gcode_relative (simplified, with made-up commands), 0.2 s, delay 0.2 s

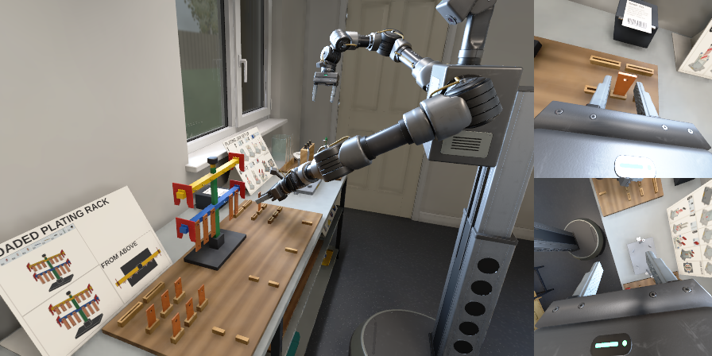R 561 -339 477, 4 38 -92, 100 -8 1, 76. L 725 37 86, 82 -1 -57, -1 -100 0, 41. Base. Camera 260 1186 654, 33 -87 -36, -93 -36 1

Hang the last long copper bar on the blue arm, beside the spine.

G4 P0
